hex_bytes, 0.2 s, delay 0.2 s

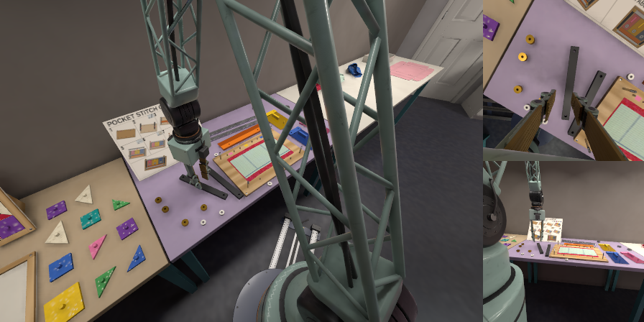R -171 604 445, 0 100 0, 46 0 89, 44. Base. Head -13 48. Camera 705, 0 74 67, 100 0 0

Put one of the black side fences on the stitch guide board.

866851931800800800C07800800800800800
